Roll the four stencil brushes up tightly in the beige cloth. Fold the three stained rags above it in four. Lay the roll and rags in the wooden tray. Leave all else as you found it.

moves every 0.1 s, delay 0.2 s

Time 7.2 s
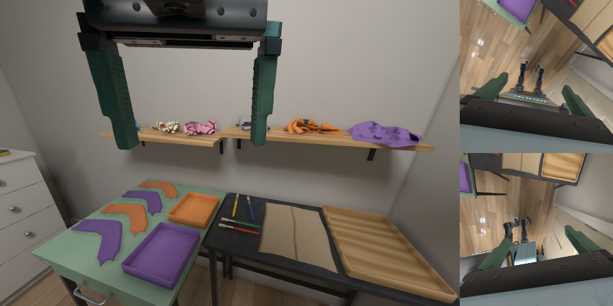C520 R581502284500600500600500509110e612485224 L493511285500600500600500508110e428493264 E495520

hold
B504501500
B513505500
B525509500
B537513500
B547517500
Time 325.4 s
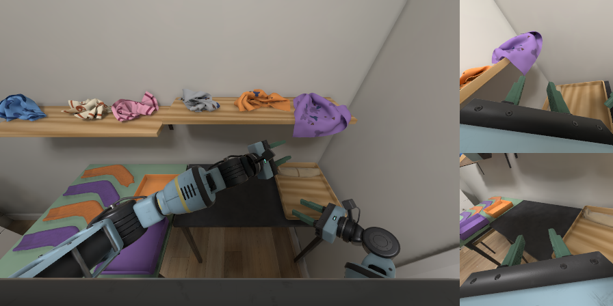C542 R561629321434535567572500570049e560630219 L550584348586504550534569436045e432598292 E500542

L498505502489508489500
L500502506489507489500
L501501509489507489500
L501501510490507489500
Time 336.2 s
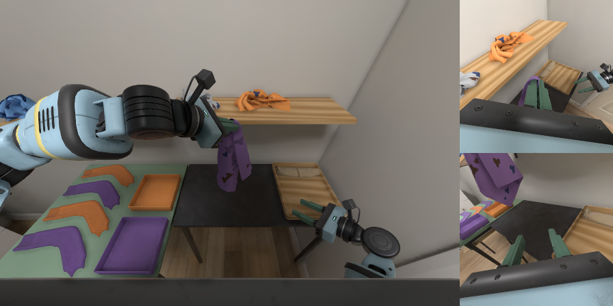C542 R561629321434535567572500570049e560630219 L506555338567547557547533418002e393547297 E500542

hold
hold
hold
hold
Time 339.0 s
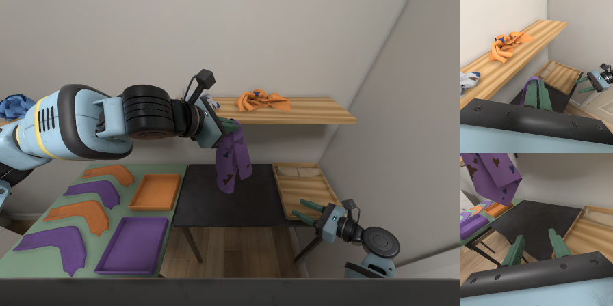C542 R561629321434535567572500570049e560630219 L506555338567547557547533418002e393547297 E500542

hold
hold
hold
hold
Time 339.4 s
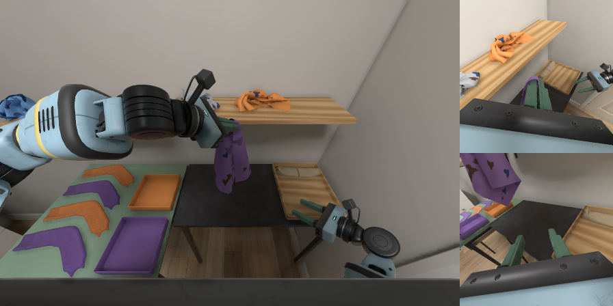C542 R561629321434535567572500570049e560630219 L506555338567547557547533418002e393547297 E500542

hold
hold
hold
hold
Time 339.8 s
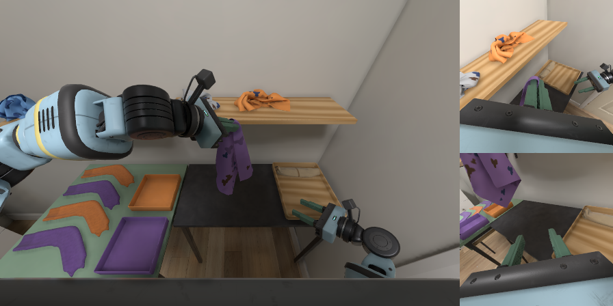C542 R561629321434535567572500570049e560630219 L506555338567547557547533418002e393547297 E500542

hold
hold
hold
hold
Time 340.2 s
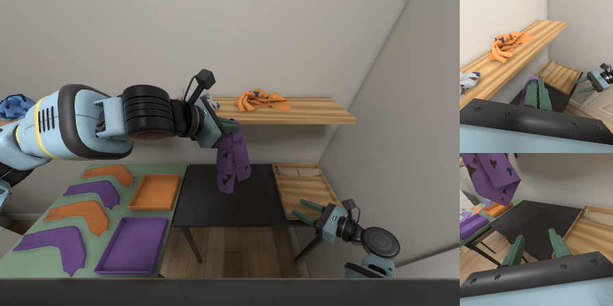C542 R561629321434535567572500570049e560630219 L506555338567547557547533418002e393547297 E500542

hold
hold
hold
hold
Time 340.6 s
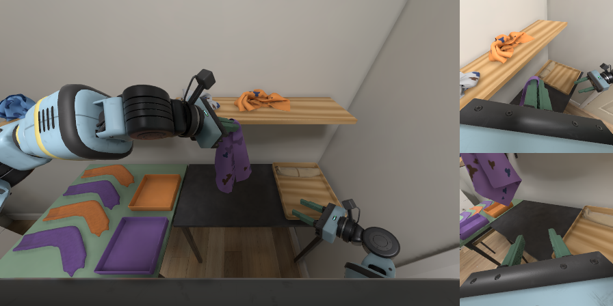C542 R561629321434535567572500570049e560630219 L506555338567547557547533418002e393547297 E500542

hold
hold
hold
hold
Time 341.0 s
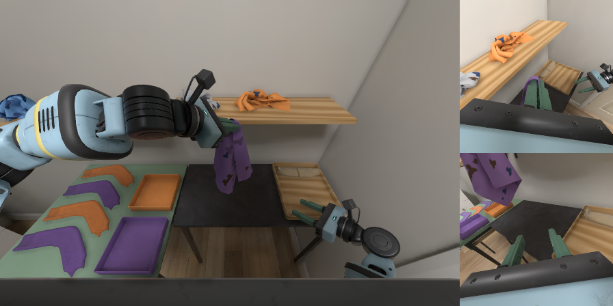C542 R561629321434535567572500570049e560630219 L506555338567547557547533418002e393547297 E500542

hold
hold
hold
hold
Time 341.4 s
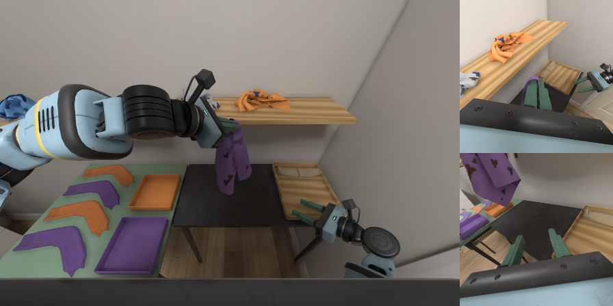C542 R561629321434535567572500570049e560630219 L506555338567547557547533418002e393547297 E500542

hold
hold
hold
hold
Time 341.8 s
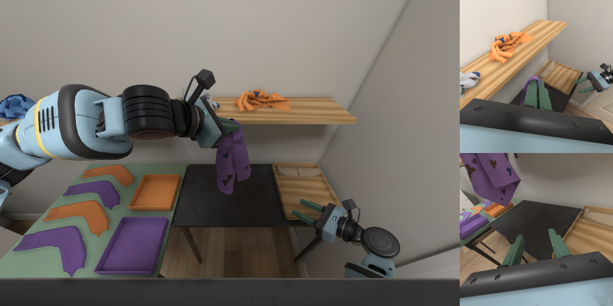C542 R561629321434535567572500570049e560630219 L506555338567547557547533418002e393547297 E500542

hold
hold
hold
hold
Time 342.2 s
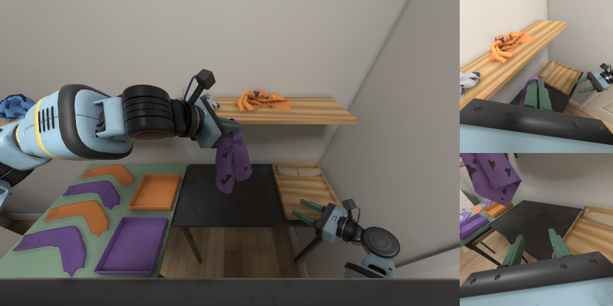C542 R561629321434535567572500570049e560630219 L506555338567547557547533418002e393547297 E500542

hold
R498498501501499501495 L499499500500502500500
R496496502502497502500 L499497500500503500500
R493493503503496504495 L499495499500505500500
R492491504504495505500 L499494498500507500500
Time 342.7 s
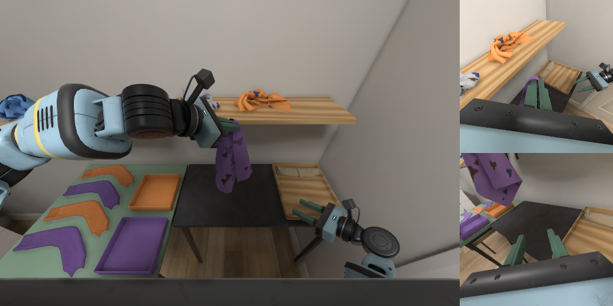C542 R560629321433533567571500571044e560630219 L505555338568547556545533417002e393547297 E500542

R491490504504495506500 L499494498500507500500
R491490504504495506500 L499493498500507500500
R490490504505494506500 L498493498500507500500
R491490504505494506500 L498493498500507500500
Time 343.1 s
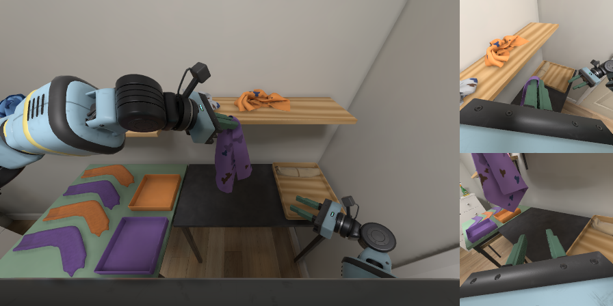C542 R556624323425523563565501576039e561631223 L505552337574547548536533413002e390545295 E500542

R491490504504495506500 L499494498500507500500
R491491504504495505500 L499494498500507500500
R491490504504495505500 L498494498500507500500
R491490504504495506500 L498494497500508500500
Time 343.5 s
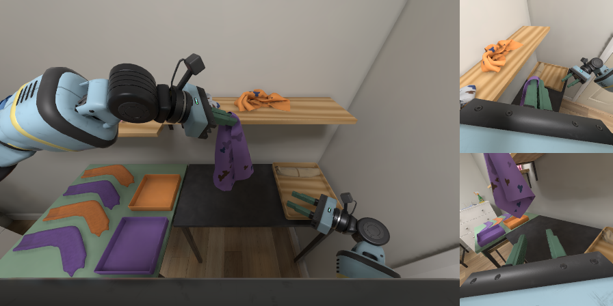C542 R552620324420513558559501581039e561631226 L505550336578547541528533410002e389544294 E500542

R491491504504494506500 L498494497500508500500
R491491504504494506500 L498494498500507500500e498497498
R491491503504495506500 L498494498500507500500
R490492503504495506500 L499494497500507500500
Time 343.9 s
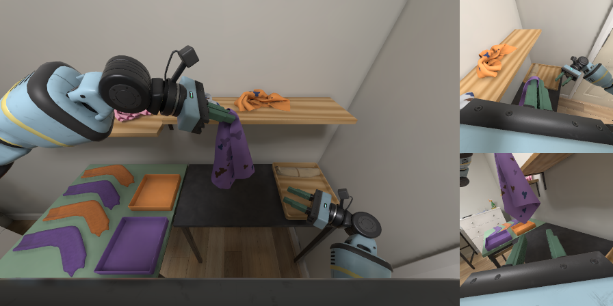C542 R548616326414501550550501586039e560630232 L503547335583547531516533407002e388543293 E500542

R490493503503494506500 L499495497500507500500
R490494502502494506500e502500508 L498494498500508500500
R490495502502494506500e505500506 L498495498500508500500
R491495502502494506500e505499506 L498495497500508500500
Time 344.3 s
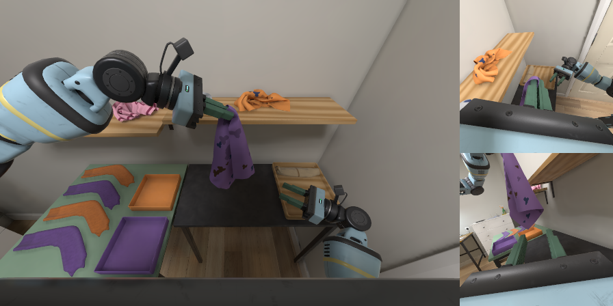C542 R544613328410492544544501590039e560630235 L503544334585547523508533406002e388544293 E500542

R490494502502494507500e501498507 L498494497500508500500
R490495502502495507500 L498496498499508500500
R489496502502495506500 L498496498499508500500
R490495502503494506500 L498495497500508500500
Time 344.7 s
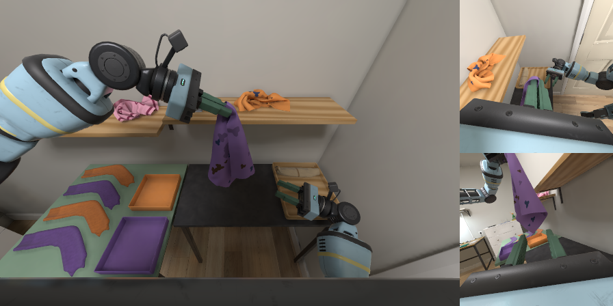C542 R540611328408482535535502594039e561630238 L502542333587547513496533406002e389545294 E500542

R490495502503494506500 L498495497500507500500
R490495502502494506500 L498495497500507500500
R490495502502494507500 L498495497500508500500
R491495502502494506500 L498495498500508500500
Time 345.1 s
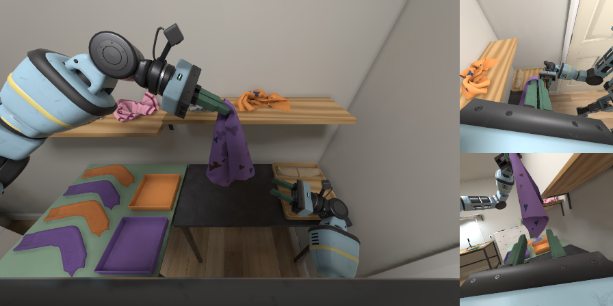C542 R535608329408471525526501597039e559629243 L501540332588547502484533407002e391547296 E500542

R493497501501496505500 L498496498500506500500
R495497501501497504500 L499497498500504500500
R497499500 L499499499
L500499500500501500500
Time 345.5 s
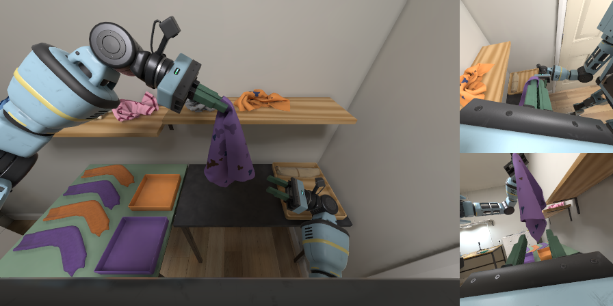C542 R532607330409464518520501598039e558628246 L500538331588547494476533409002e393548297 E500542

L500500500
R500500500
hold
hold
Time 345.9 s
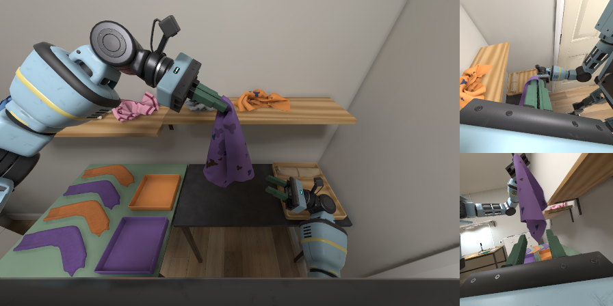C542 R531606330409463517519500598039e557628247 L500538331588547493475533409002e393548297 E500542

hold
hold
hold
hold
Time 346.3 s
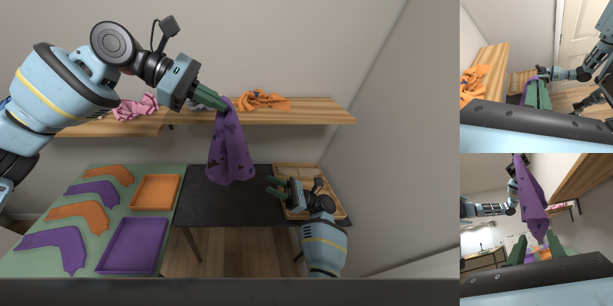C542 R531606330409463517519500598039e557628247 L500538331588547493475533409002e393548297 E500542

hold
hold
hold
hold
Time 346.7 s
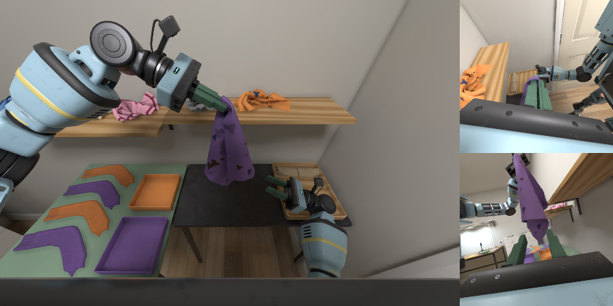C542 R531606330409463517519500598039e557628247 L500538331588547493475533409002e393548297 E500542

hold
hold
hold
hold
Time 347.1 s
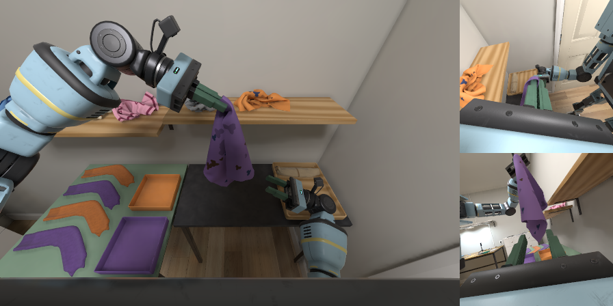C542 R531606330409463517519500598039e557628247 L500538331588547493475533409002e393548297 E500542

hold
hold
hold
hold
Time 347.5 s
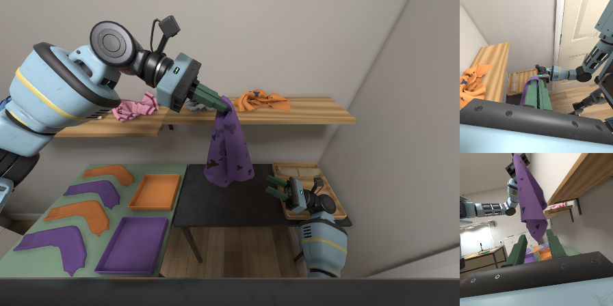C542 R531606330409463517519500598039e557628247 L500538331588547493475533409002e393548297 E500542

hold
hold
hold
hold
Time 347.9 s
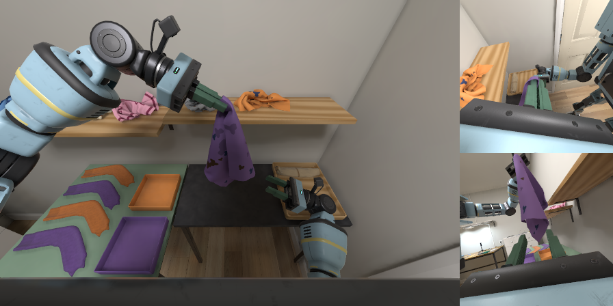C542 R531606330409463517519500598039e557628247 L500538331588547493475533409002e393548297 E500542

hold
hold
hold
hold
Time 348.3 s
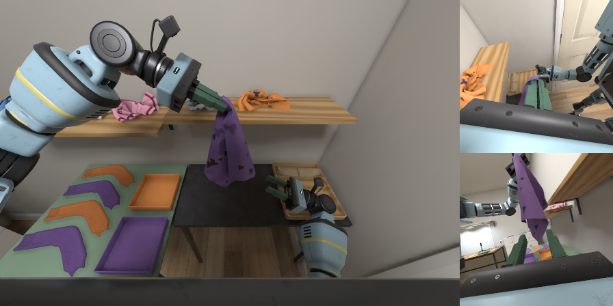C542 R531606330409463517519500598039e557628247 L500538331588547493475533409002e393548297 E500542

hold
hold
hold
hold
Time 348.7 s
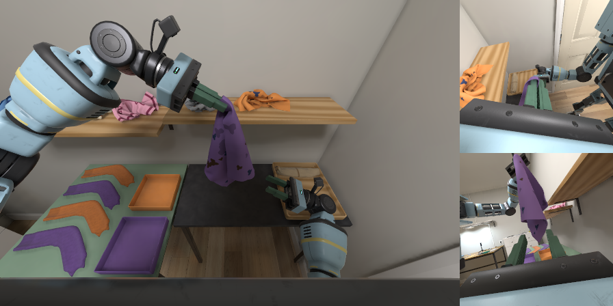C542 R531606330409463517519500598039e557628247 L500538331588547493475533409002e393548297 E500542

hold
hold
hold
hold
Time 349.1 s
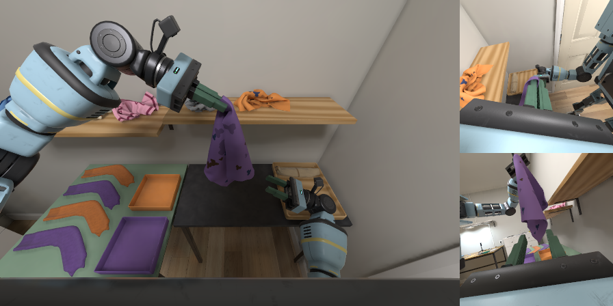C542 R531606330409463517519500598039e557628247 L500538331588547493475533409002e393548297 E500542

hold
hold
hold
hold
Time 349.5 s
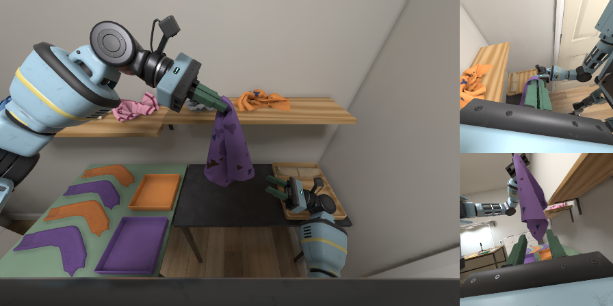C542 R531606330409463517519500598039e557628247 L500538331588547493475533409002e393548297 E500542

hold
hold
hold
Re508501499
Re522503495
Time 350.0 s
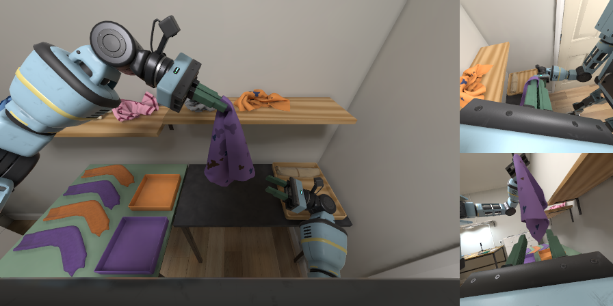C542 R531606330409463517519500598039e557628247 L500538331588547493475533409002e393548297 E500542

R500500500e532503493 Le498497499
Re535501494
R501499500e535498495
Re535496496
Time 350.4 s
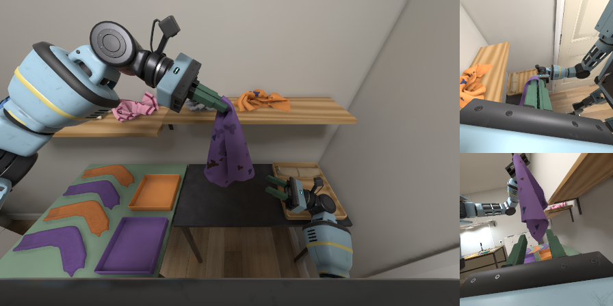C542 R531606330409463517518500598039e569628244 L500538331588547493475533409002e393547297 E500542

Re534495499
R500501501e533493500
Re532491502
R501499501500500499496e531489503
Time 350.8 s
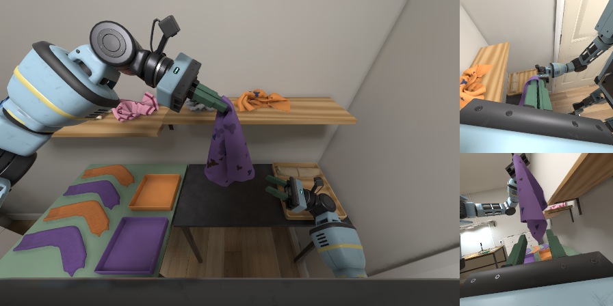C542 R531606330409463517518500598039e581627243 L500538331588547493475533409002e393547297 E500542

R501500500500501500500e519493501 L501498500
R502499499501501503500e501500498 L502496500
R502498497502502505500e492505495 L503493500
R503498497502503506500 L503491500
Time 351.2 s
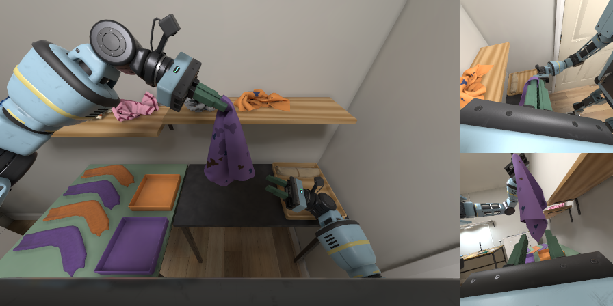C542 R531606330409462518519500598035e592623244 L500537331588547493475533409002e393547297 E500542

R504497498502503506500 L504489500
R505496498502503507500 L505488500
R505497497501503507500 L505489500
R504498497502503507500 L505489500
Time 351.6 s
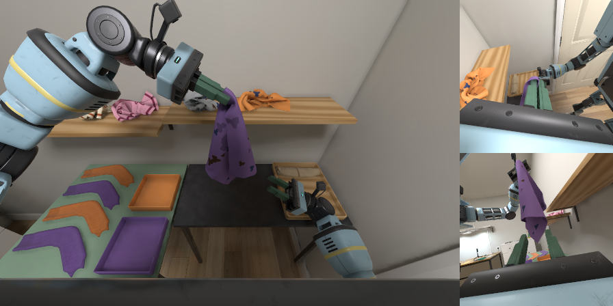C542 R533605329414454520523499597035e589625241 L502533331588547493475533409002e395545298 E500542

R504497497502503507500 L505489500
R504497497502503507500 L505489500
R504496497502503507500 L505489500
R504496497502503507500 L505489500
